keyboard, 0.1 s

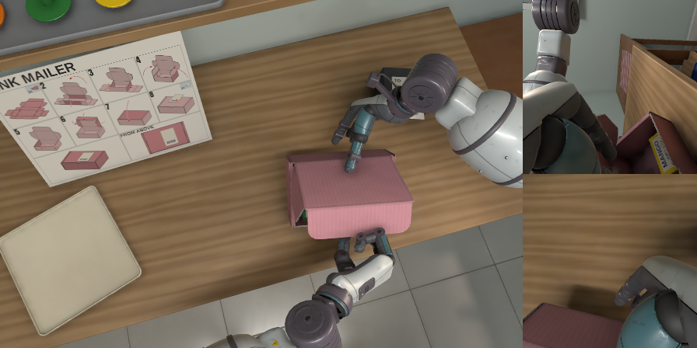R 200 883 316, -42 64 -64, -3 69 72, 87, tips 21 -17 151, 21 126 154, 8 55 93. L 208 841 124, -3 57 82, -98 14 -13, 2, tips 21 -41 153, 24 -75 155, 9 -54 93. Camera 1007, 2 96 28, 100 -2 0

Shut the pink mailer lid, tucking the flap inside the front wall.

R> r2 w1 x15
